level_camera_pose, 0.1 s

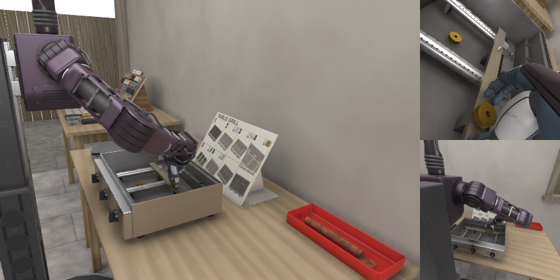R -115 471 956, 0 100 0, -35 0 94, 48, tips 13 8 104, 20 69 105, 5 69 105, -9 34 51, -18 34 46. Base. Camera 537, 1 31 95, 100 -3 0
R471618489500600500465500594048t500500500i500500500m500500500r500500500l500500500 B500500500

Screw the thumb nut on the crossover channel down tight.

R471618489500600500465500594049i500501500m501501500r500500502l500500503
